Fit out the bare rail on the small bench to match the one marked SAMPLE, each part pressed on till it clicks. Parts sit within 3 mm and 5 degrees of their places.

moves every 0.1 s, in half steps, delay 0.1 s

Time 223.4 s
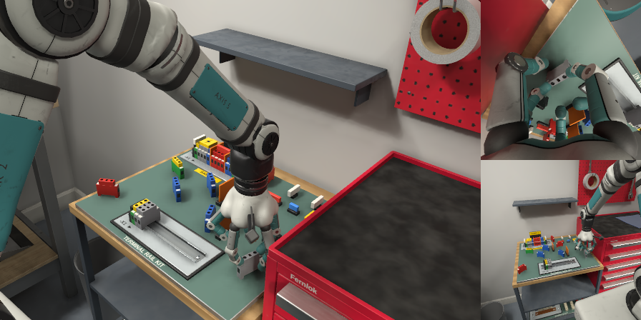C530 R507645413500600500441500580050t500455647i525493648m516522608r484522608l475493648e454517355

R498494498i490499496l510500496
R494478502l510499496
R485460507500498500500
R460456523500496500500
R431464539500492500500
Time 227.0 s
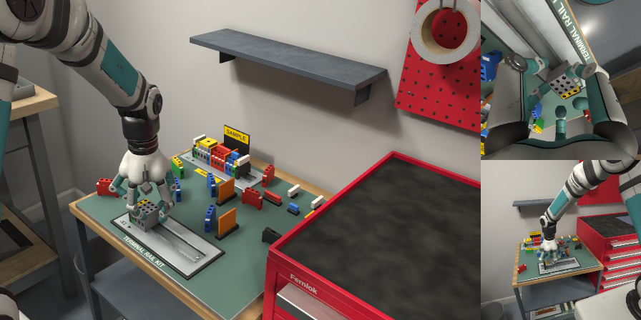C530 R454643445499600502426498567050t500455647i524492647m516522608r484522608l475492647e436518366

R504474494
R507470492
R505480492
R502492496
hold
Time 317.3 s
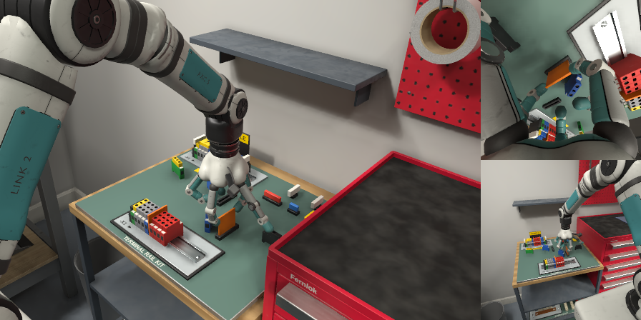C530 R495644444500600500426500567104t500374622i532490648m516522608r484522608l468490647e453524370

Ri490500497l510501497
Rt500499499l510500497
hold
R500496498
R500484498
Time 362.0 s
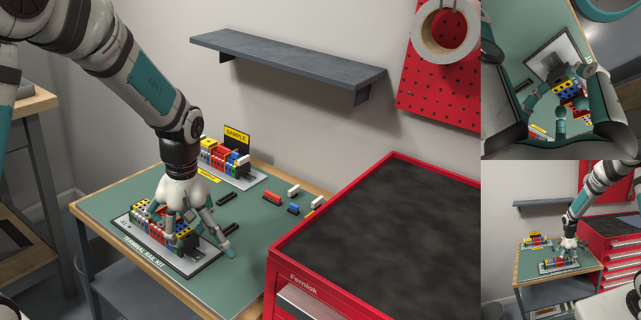C530 R476644426501600501424500565104t500374622i526492647m516522608r484522608l474491647e442514356

R502472494
R505470492
R505480492
hold
hold
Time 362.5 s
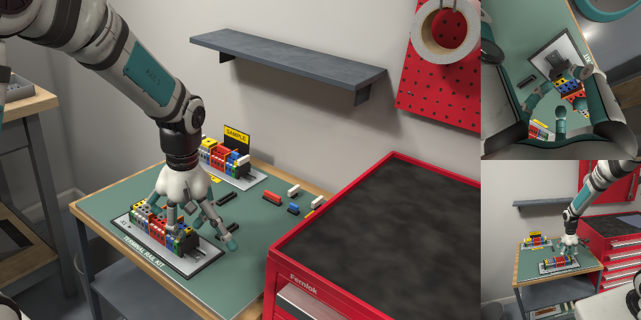C530 R476639425501600502424499565104t500374622i519492645m516522608r484522608l480491645e441513353

R500498498
hold
hold
Ri503501502l498502502
hold
hold
Rl500501500
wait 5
R520490507502510498500t500503503
R543482521504524496500
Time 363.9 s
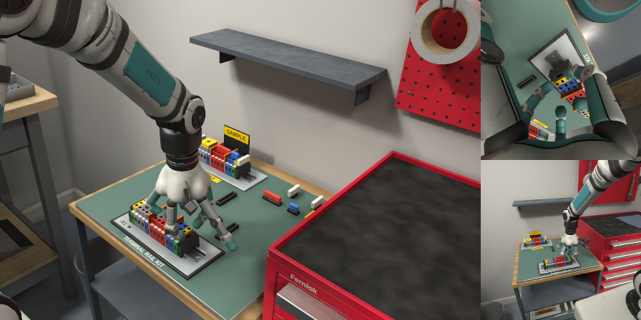C530 R476639425501600502424499565104t500374622i521493647m516522608r484522608l479493647e441513353

R570486537506542496500
R591498548508556497500
R605506555510562497500t500499499
R607508555512564497500
R607506555514566497500
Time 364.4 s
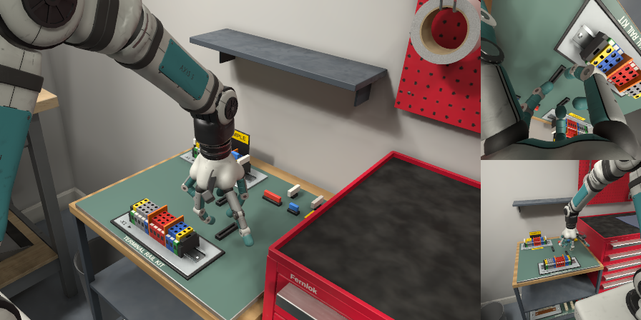C530 R498638437505600507461496592102t500377624i521494647m516522608r484522608l479493647e451520363

R607506555514566497500
R606506557514564497500
R606506557516564499500
R604506557518564499500
R605506555518562501500
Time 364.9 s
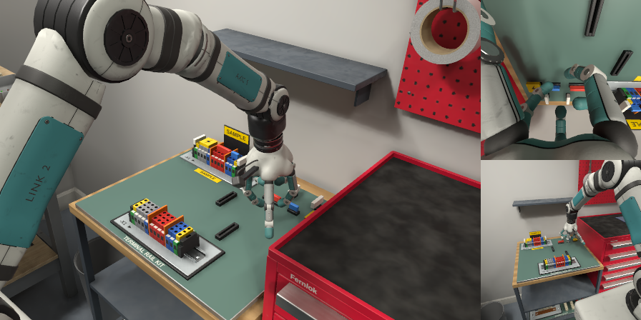C530 R527640454512598514520484597102t500376624i521494647m516522608r484522608l479493647e465534374

R599506553518558501500
R591508548518554501500
R568514537514542501500
R545520523510528501500
R521514509
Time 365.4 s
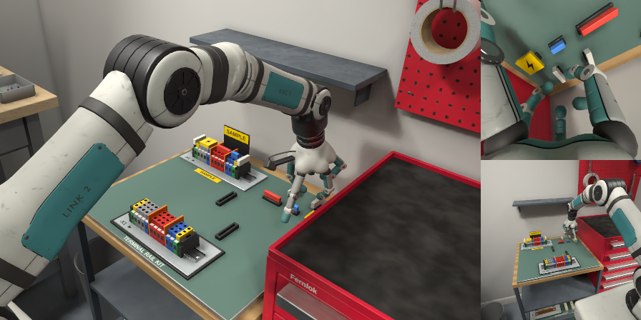C530 R548643466517597519560474576102t500376624i521494647m516522608r484522608l479493647e475548381

hold
hold
hold
hold
hold
hold
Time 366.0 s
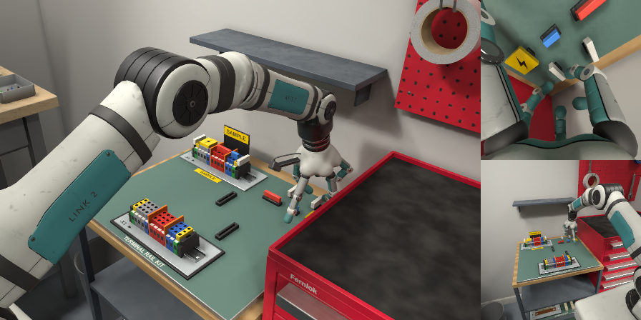C530 R551645468519596520564472572102t500376624i521494647m516522608r484522608l479493647e476551382

R500508498t500497497
R500516498
R500522498t500499499
R500520498t500501501
hold
R500502498
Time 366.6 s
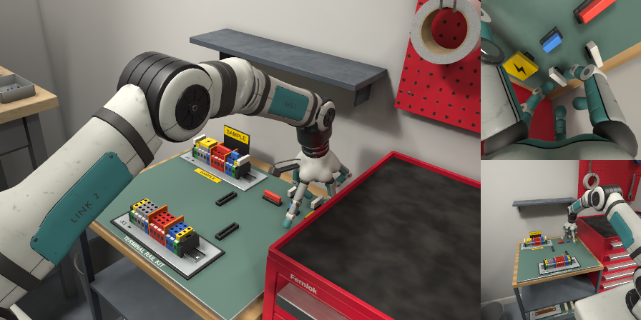C530 R551650468519596520564472572104t500374622i521494647m516522608r484522608l479493647e477553383

Rt500499500
hold
Ri496501500l504501500
Rt500501501
Rt500501501i496501500l504501500
Ri496501500l504501500
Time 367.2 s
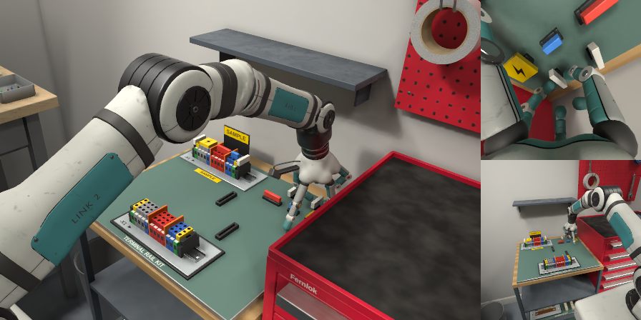C530 R551650468519596520564472572103t500375622i519494647m516522608r484522608l482494647e477553383

Rt500499499i496501500l504501500
Ri496501500l504501500
Ri496501500l504501500
Rt500501501i496501500l504502500
Rt500501501i496501500l504502500
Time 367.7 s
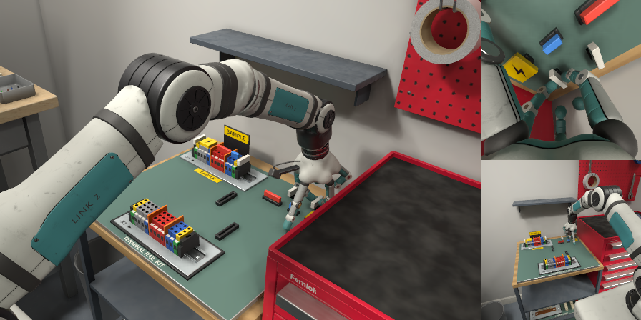C530 R551650468519596520564472572104t500374622i513496647m516522608r484522608l488496647e477553383

Ri496501500l504502500
Rt500499499i496501499l504501499
Ri496501499l504501499
Ri495501499l505500499
R498498498t500501501l506500498
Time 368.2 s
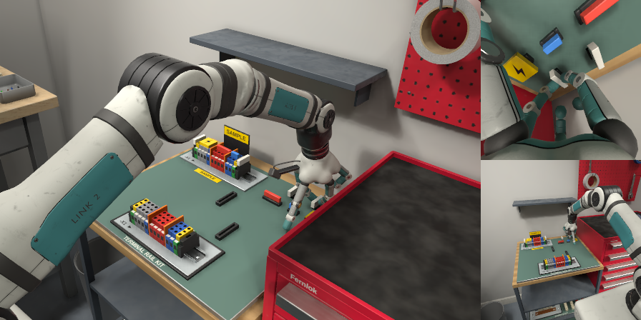C530 R551650468519596520564472572104t500374622i511497648m516522608r484522608l489497648e477553383

R498486498i493501497l508500496
R498472496i491501495l509500495
R487458491
R469450482
R440444468t500499499i496500498l504501498
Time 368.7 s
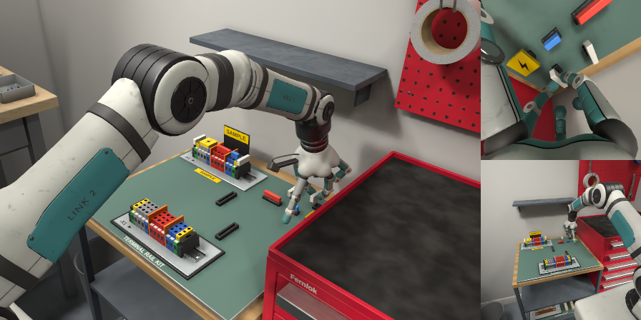C530 R548643466519596521564472572103t500375623i511497648m516522608r484522608l490497648e474547380

R415446454i495500497l505501497
R399448449i494500497l507501496
R393452451i492500496l508501496
R389464458i490500495l509501495
R382476468l510500495
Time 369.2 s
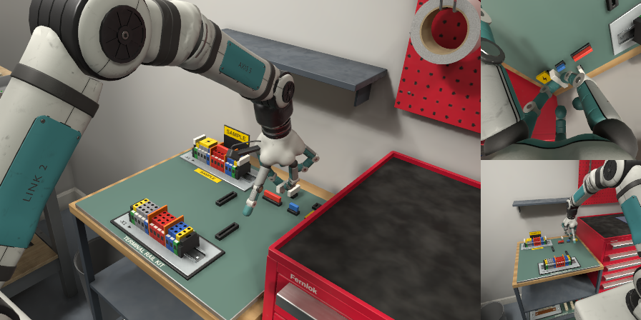C530 R525631455519596521564472572104t500374622i511497648m516522608r484522608l490497648e461528369

R377486476
R377492480
R377496482
R377496482
R377494482
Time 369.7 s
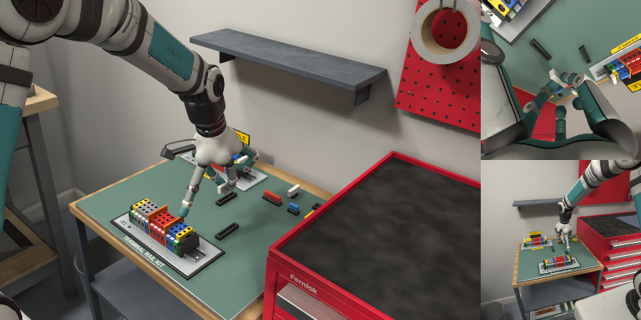C530 R489628449519596521564472572104t500374622i511496648m516522608r484522608l490497648e441515357

R377494482500500502500
R377500488
R378506498
R391518517
R406530530
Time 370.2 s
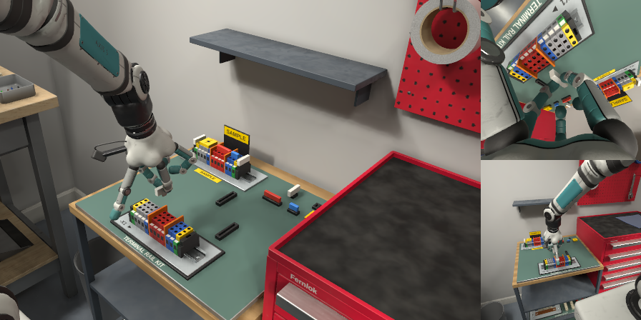C530 R460629447519596521564472572104t500374622i511496648m516522608r484522608l490497648e432511351

R432536530
R459534519
R482520507
hold
hold
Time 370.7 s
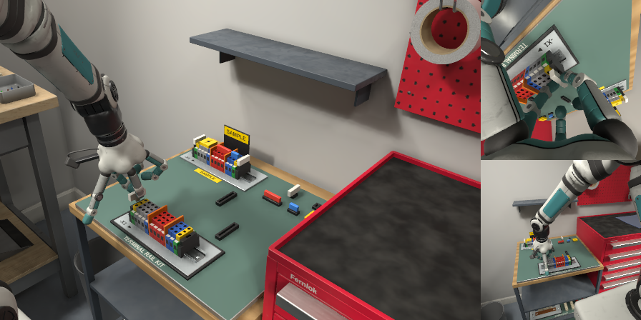C530 R446637452519596520564472572104t500374622i511496648m516522608r484522608l490497648e429514359

R502498498
hold
hold
hold
R500500496508502501500
R502502496512504503500
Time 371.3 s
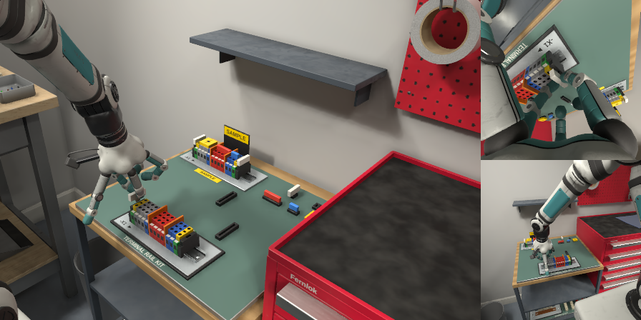C530 R447637452519596520564472572104t500374622i511496648m516522608r484522608l490497648e429514359

R502502496510504503500
R500502498
R498504498
R500506498
R500506498
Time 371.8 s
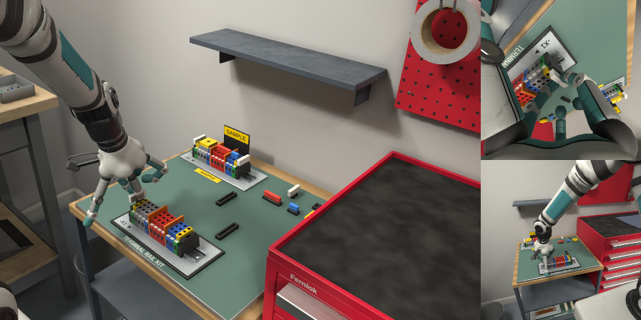C530 R447638452518595526566469568104t500374622i511496648m516522608r484522608l490497648e429514358

R500506498
R500504496
hold
hold
R500498498
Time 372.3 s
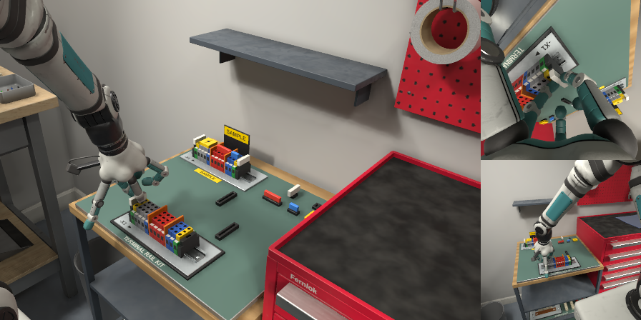C530 R447640452518595526566469568104t500374622i511496648m516522608r484522608l490497648e429514359

hold
hold
Ri503499500l496499500
Ri504499500
Rl496499500
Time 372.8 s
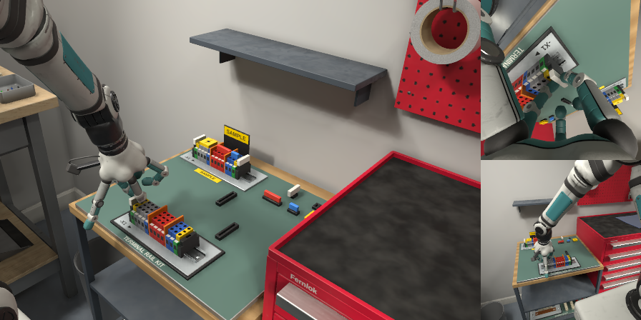C530 R447640452518595526566469568104t500374622i511496648m516522608r484522608l489497648e429514359

Rl496499501
Rl498499500
Ri501500499
Ri500500499
hold
hold
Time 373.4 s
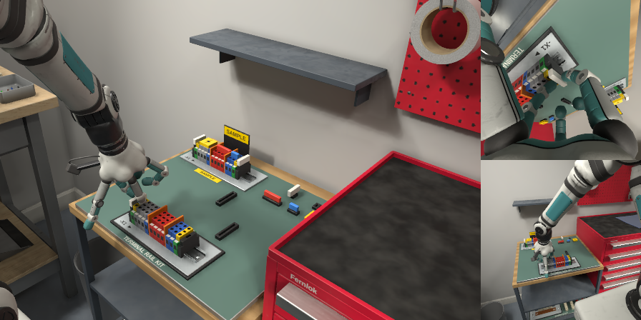C530 R447640452518595526566469568104t500374622i514495647m516522608r484522608l485495648e429514359

R500486496500518506500
R502474496501540514500
R502478498501564522500l500500499
R502490498498582528500i501500500
R504498498496592528500
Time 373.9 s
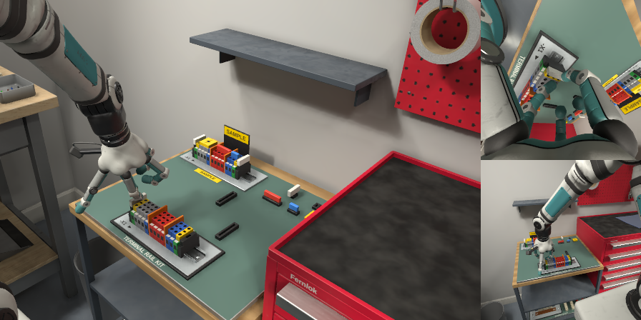C530 R447636452514597520589478541104t500374622i514495647m516522608r484522608l485495647e430514358

R504498496494594526500
R502498496492594524500
R502498496491594519500
R504498496489590515500
R502498496489580513500
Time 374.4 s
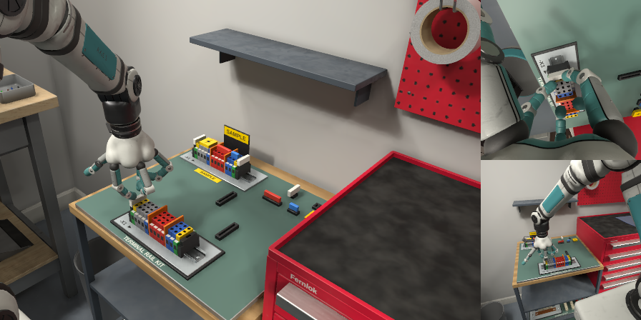C530 R447637451503600503587499451104t500374622i515495647m516522608r484522608l485495647e433517365

R502498498493550508500
hold
R500502498
R500508496
R500514498
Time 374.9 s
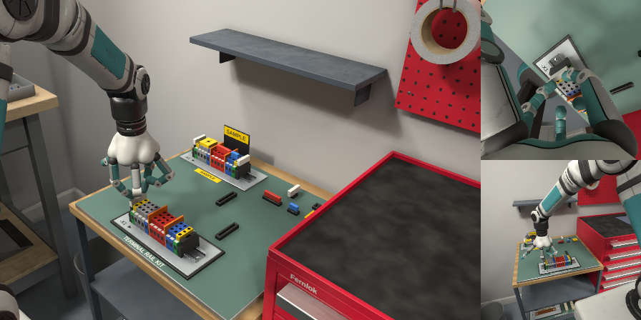C530 R447638451500600500574500433104t500374622i515495647m516522608r484522608l485495647e434519367

R500516498i500500499
R500520496i502499500l498499501
R500524496i504498501l497498502
R502518496i505497502
R502510496i504496503l499497502
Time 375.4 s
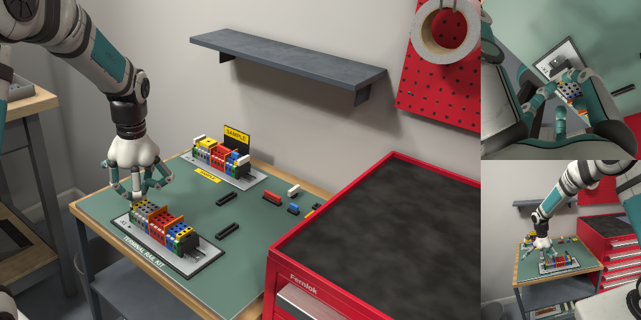C530 R447639451500600501575501433104t500374622i515496645m516522608r484522608l486496645e434519368

R502498496i502496502l500496502
R500486496i500496502
R500478498i500500501l498500502
R500474498i500502500
R500482496l499502500
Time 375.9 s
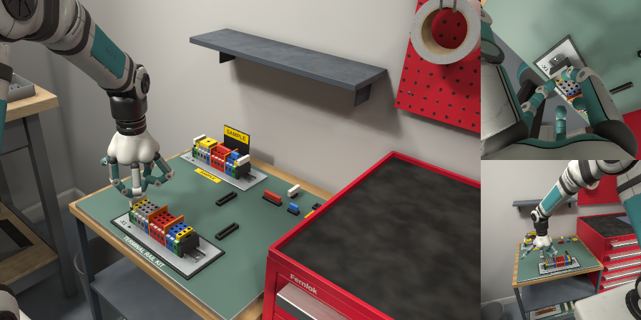C530 R447636451500600500575500433104t500374622i515493647m516522608r484522608l485494647e433518367

hold
hold
hold
Ri504499500l496499500
hold
hold
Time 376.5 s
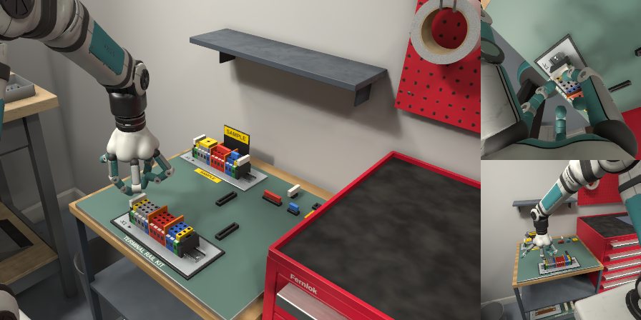C530 R447635451500600500575500433104t500374622i517494646m516522608r484522608l483495647e433518366

hold
hold
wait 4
R520490503502500500500t500502502
R545484509
R575492515504500502500
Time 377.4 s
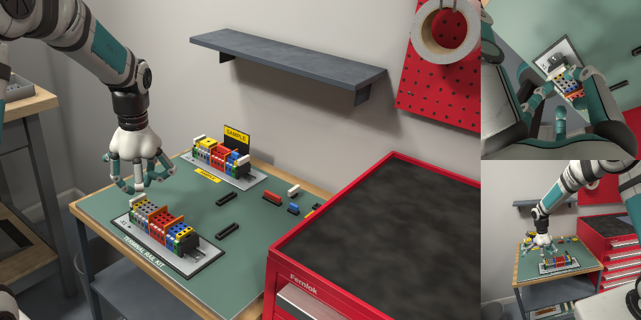C530 R450633452500600501575500433103t500376623i519494647m516522608r484522608l481494647e434518366

R595506522506500502500
R607514525506500502500
R611516525506500502500
R613514524508500501500
R613514524508500501500
